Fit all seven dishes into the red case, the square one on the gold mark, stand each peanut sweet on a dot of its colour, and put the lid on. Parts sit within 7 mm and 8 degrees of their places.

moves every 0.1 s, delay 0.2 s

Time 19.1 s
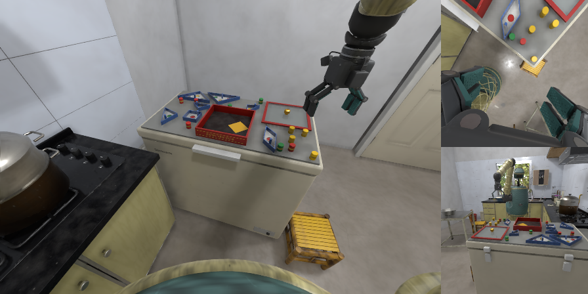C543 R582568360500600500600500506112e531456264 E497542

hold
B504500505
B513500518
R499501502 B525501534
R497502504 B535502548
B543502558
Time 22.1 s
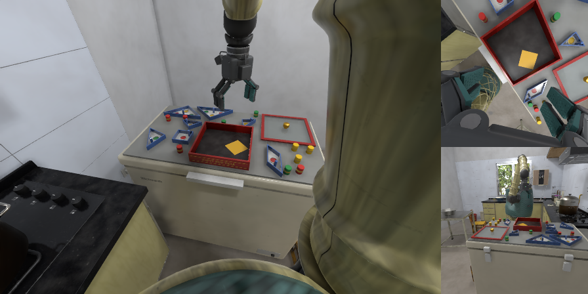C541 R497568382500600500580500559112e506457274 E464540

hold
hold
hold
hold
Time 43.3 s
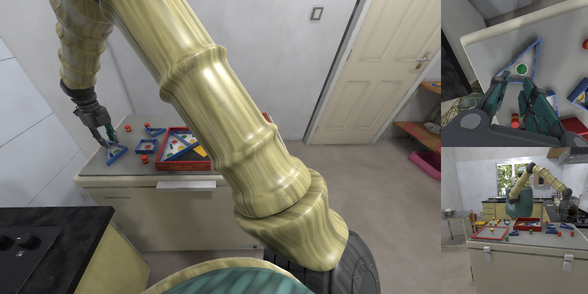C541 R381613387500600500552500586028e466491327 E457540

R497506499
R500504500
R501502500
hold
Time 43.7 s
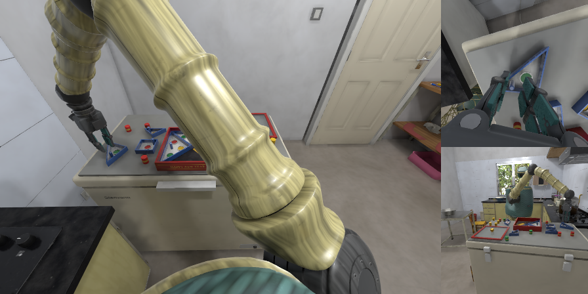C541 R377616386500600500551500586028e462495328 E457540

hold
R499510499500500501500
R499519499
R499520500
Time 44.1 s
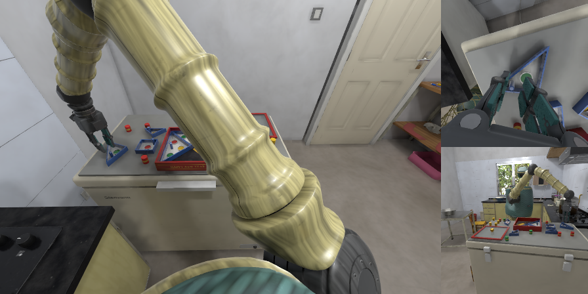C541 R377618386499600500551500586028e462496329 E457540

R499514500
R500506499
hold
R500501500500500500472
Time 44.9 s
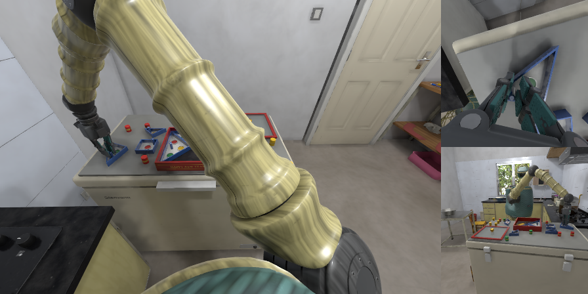C541 R377624386499600500551500586011e460499330 E457540

hold
R500488500
R501474500
R503461499
R508456499500501500500
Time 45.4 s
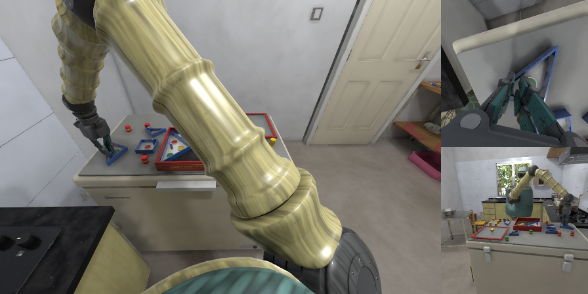C541 R377621386499600500551500586011e462496329 E457540

R524461498500509500500
R542469496500517500500
R554481495500520500500
R558492495500521499500
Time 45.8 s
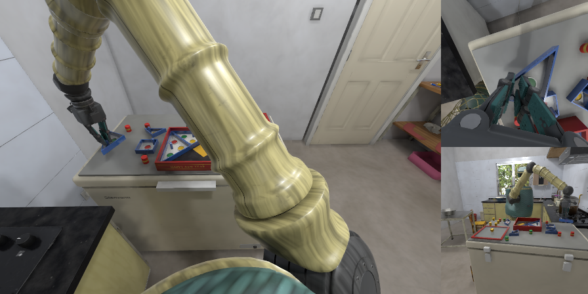C541 R382606385499600500556500583011e468488324 E457540

R559500495499521499500
R559501495499521499500
R560499495500521499500
R560499495500522499500
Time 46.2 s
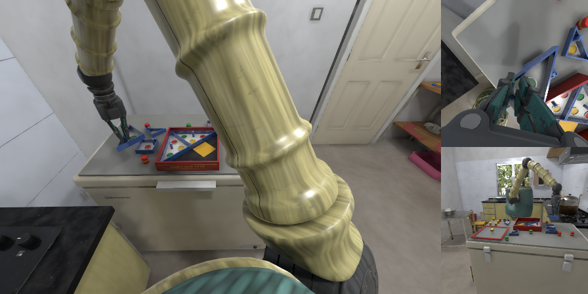C541 R410601383499600500581501558011e484473314 E457540

R560500495500522499500
R560500495500521499500
R559500495500521499500
R559500495500522499500
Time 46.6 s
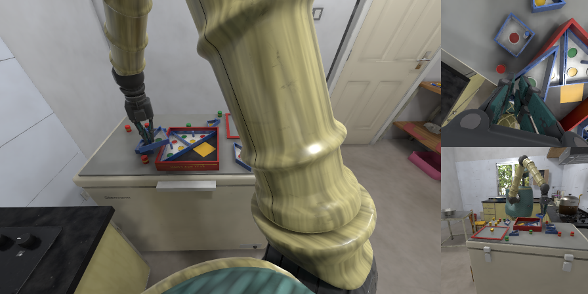C541 R433601381498600500595501532011e492467308 E457540

R559500495500522498500
R557501495500521498500
R550508496500516499500
R541514497500510499500
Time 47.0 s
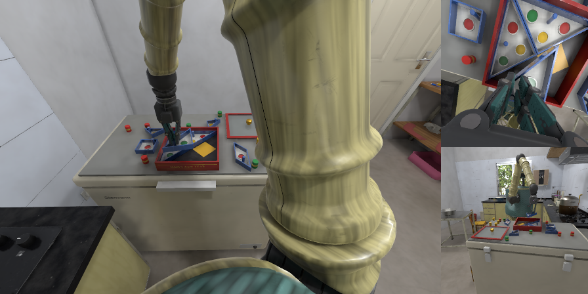C541 R462601379499600500600501496011e502460299 E457540

R528515498499505499500
R516512499
R508509499
R503506499
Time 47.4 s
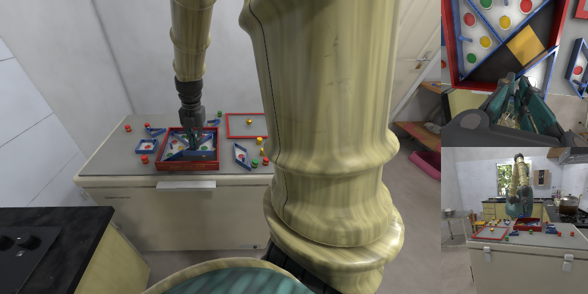C541 R477606378499600500598501482011e506460301 E457540

R500504500
R499502500
hold
hold
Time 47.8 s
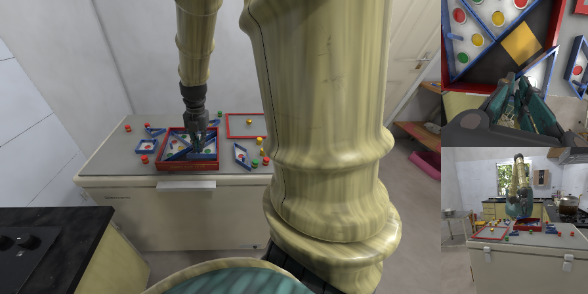C541 R479610378500600500598500482011e505461303 E457540

R500502500501500500500
R499505501501500499500
R499507501
R499508500
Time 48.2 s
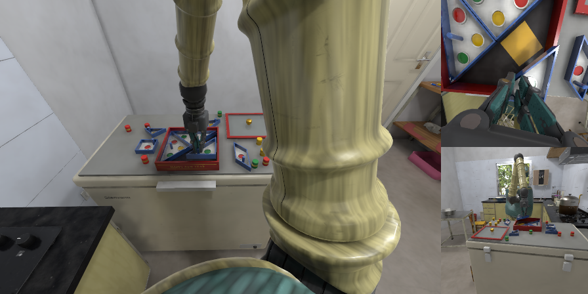C541 R479610378500600500598500483011e505461304 E457540

R502509497
R504510496
R503511497
R501511499
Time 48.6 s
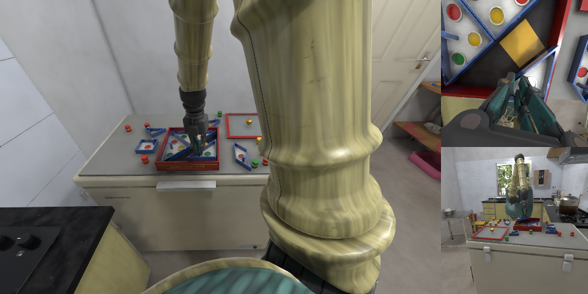C541 R479614377501600501598499483011e503462306 E457540

R500512500
R500512499
R500510499
R500506500
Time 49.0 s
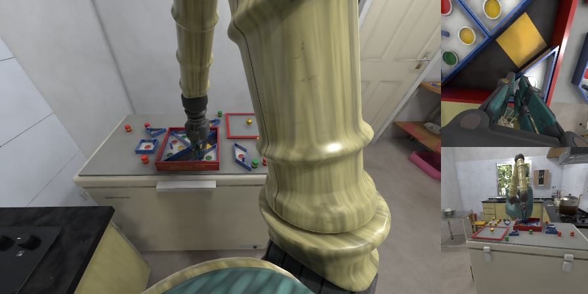C541 R480620377501600500598499482011e501464311 E457540

hold
hold
R500501500500500500510
R500501500500500500507
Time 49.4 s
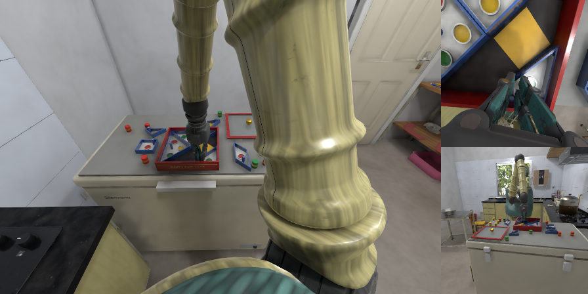C541 R480622377500600501598500483011e501465312 E457540

hold
hold
hold
hold
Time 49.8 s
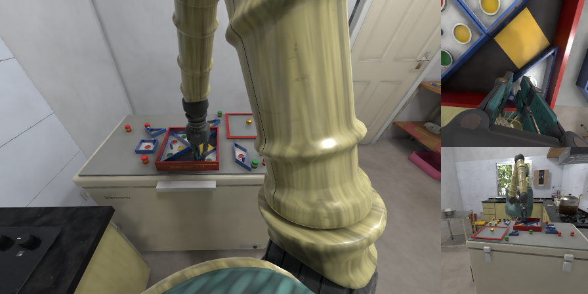C541 R480622377500600501598500482018e502465312 E457540

R500489500
R504476500500499500510
R521469501500495500500
R540473502500491500500
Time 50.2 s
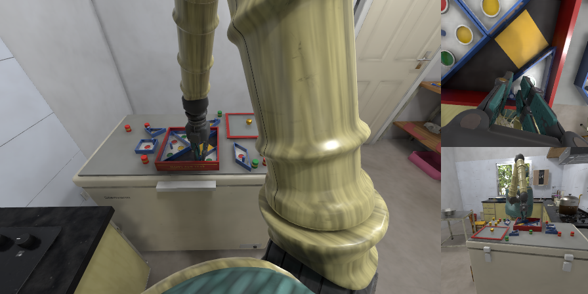C541 R481619377500600500598500483018e502464310 E457540

R553485505500489500500
R559496505500487500500
R559502505500487499500
R556504504500488499500
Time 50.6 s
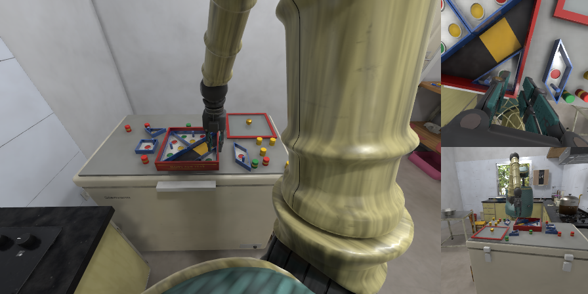C541 R499610379500600501600501497028e518458305 E457540

R545507503500492499500
R532510503500496499500
R518509502
R508507500
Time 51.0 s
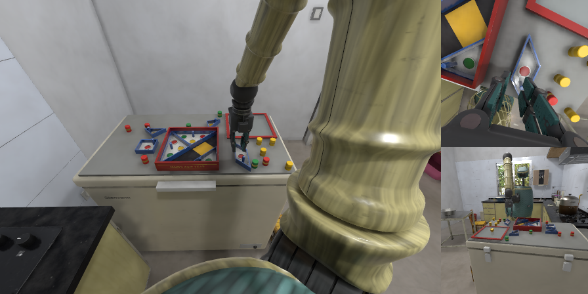C541 R522613381499600501599501512028e539458310 E457540

R504505499
R501504500
hold
R499501500
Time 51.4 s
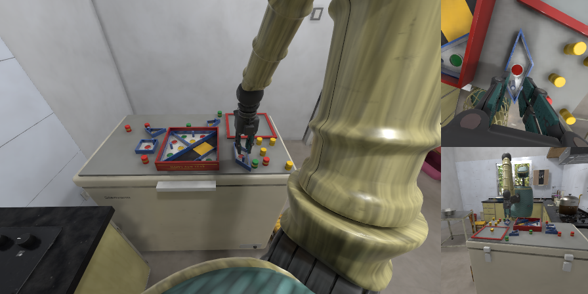C541 R525615381500600501599500512028e539459312 E457540

hold
hold
R500510500
R501520500
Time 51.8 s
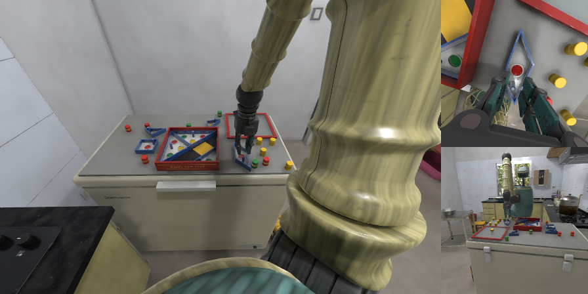C541 R525616381500600501599500512028e539459313 E457540

R501520500499500500500
R500514500
R500507499
hold
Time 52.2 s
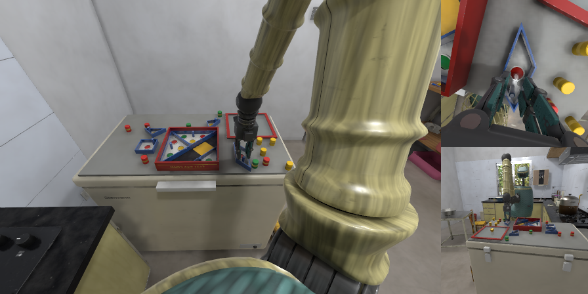C541 R525623381500600500599500512028e538462318 E457540

hold
R500499500500500500472
hold
hold
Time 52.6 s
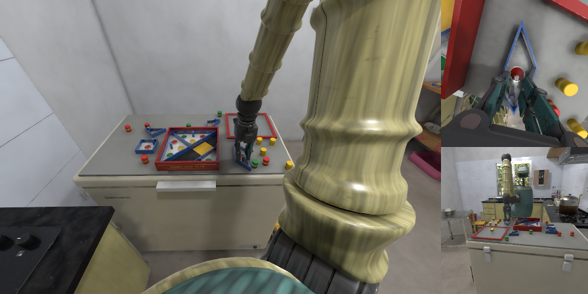C541 R525624381500600500599500512028e538462321 E457540

hold
hold
hold
R499487499
R499474499
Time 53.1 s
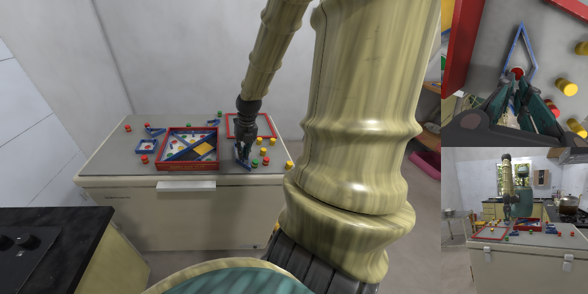C541 R525624381500600500599500512011e538462321 E457540

R497462499
R492458499500498500500e486486461
R482466499500487500500e473490467
R472477499500474500500e475495478
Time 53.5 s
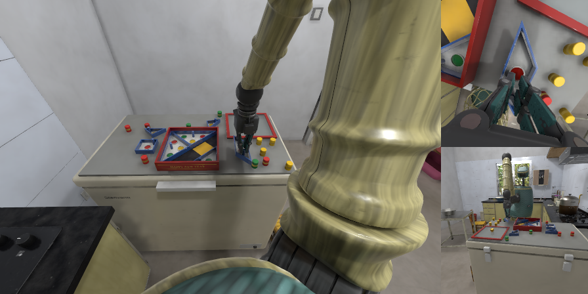C541 R523609381500600500599500513011e536457307 E457540

R465487498500467500500e484498489
R460494497500465500500e496500499
R456498497500463501500e505501507
R455500497500462501500e509503512
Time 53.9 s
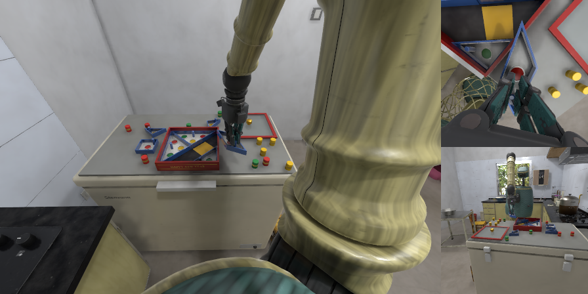C541 R509602380501600500583499556011e529456301 E457540

R456501497500463501500e510504516
R456501497500463501500e510505519
R455501497500463501500e508506521
R456502496500464500500e505508523
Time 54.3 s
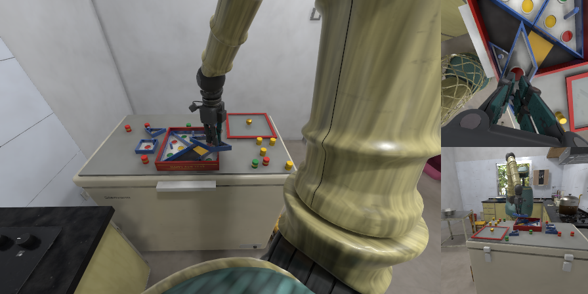C541 R492603379501600500546500589011e530457305 E457540

R457505497500468500500e499509525
R461510497500475501500e493510524
R471511498500486501500
R481510498
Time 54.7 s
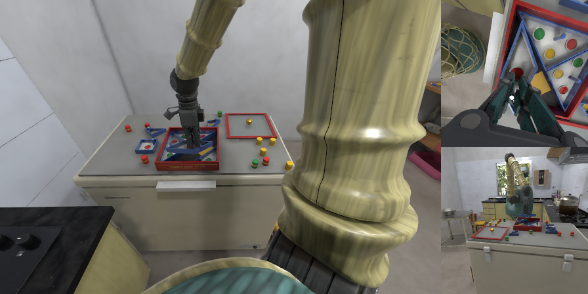C541 R470605377501600500492500600011e529461317 E457540

R490508499
R496506500
R499504500
R500502500
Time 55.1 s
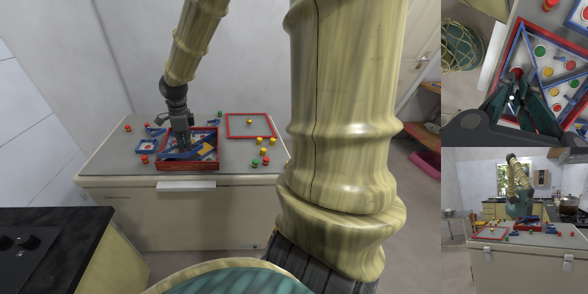C541 R465609377501600501488500599011e525463320 E457540

R500501499
hold
hold
hold
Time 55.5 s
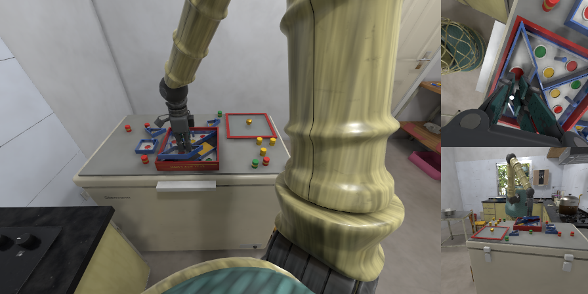C541 R465610377501600500488500599011e524463321 E457540

R499504500
R498508499500500501500
R498510498
R498511496
R498511497
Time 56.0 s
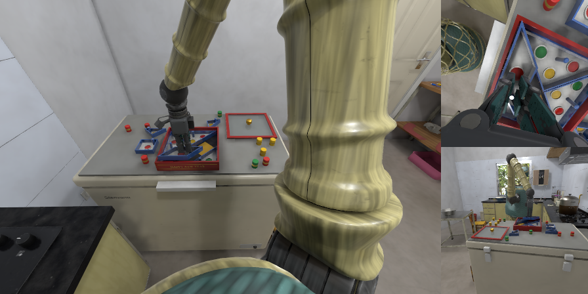C541 R465612376500600500489500599011e523464322 E457540

R499511498
R501512499
R501512499
R500509499
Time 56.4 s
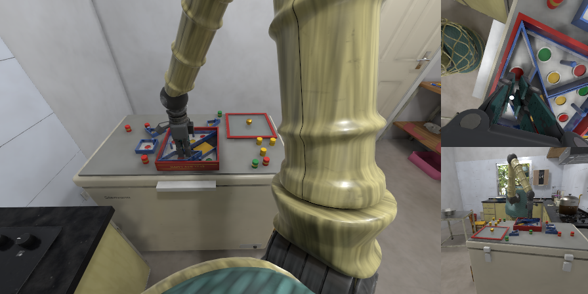C541 R464617375500600500489500599011e520466324 E457540

R500506500
hold
hold
hold
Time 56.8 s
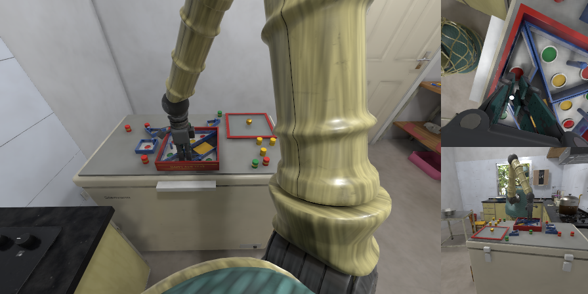C541 R464622375500600500489500599011e518467327 E457540

R499500499500500500510
R500500499500500500507
hold
hold
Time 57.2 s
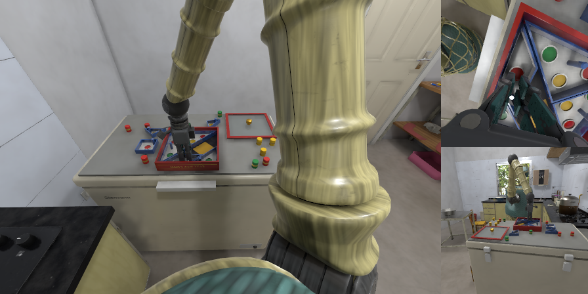C541 R464622375500600500489500599020e518467327 E457540

hold
hold
R499487500
R497474502500498500510
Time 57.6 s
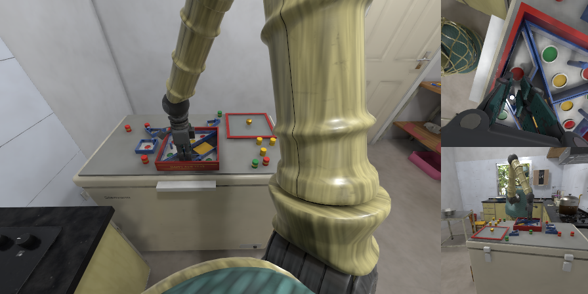C541 R464622375500600500489500599018e518467327 E457540

R488468511500490500500
R477472521500481500500
R466484532500474500500
R459495538500469500500
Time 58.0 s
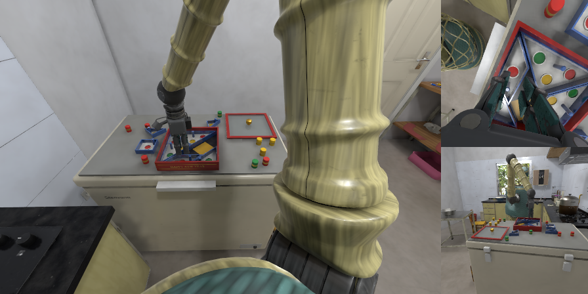C541 R460611379500600501478499598028e523465325 E457540

R455500541500467500500
R455501541500467500500
R456501541500466500500
R456502540500466501500
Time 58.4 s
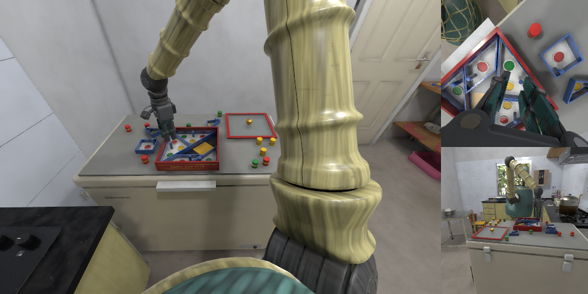C541 R443608395500600500436500577028e523474340 E457540

R455502540500466501500
R455502540501466501500
R457505538501468501500
R460507535501471501500
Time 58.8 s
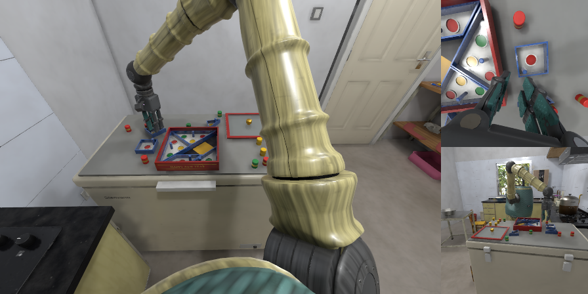C541 R421609415500600500404501529028e513495362 E457540

R469511528501482501500
R478513519500493501500
R487511509
R494509504
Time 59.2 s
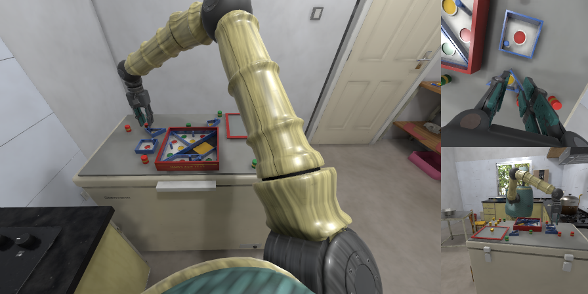C541 R407613428500600499400500501028e502510370 E457540

R498506501
R499504500
hold
hold
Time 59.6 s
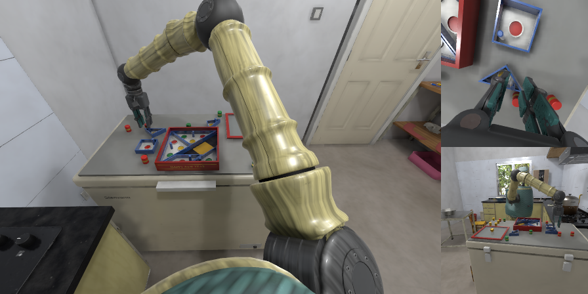C541 R406616429500600500400500501028e500512371 E457540

hold
R500511499501500500500
R500521499
R500521500
R500514501500501500500
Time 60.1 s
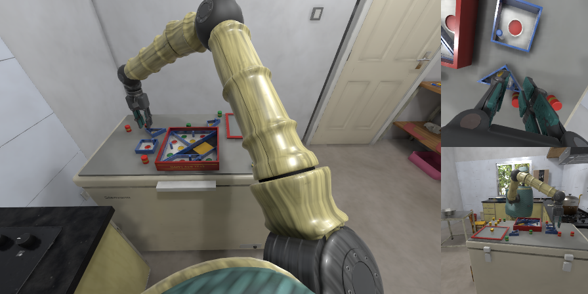C541 R406617429500600500400500501028e500512371 E457540

R500506500
hold
R499501499500500500472
hold
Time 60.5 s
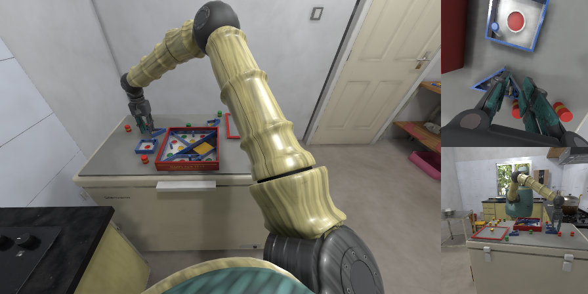C541 R406624429500600500400500502028e498515372 E457540

hold
hold
hold
hold
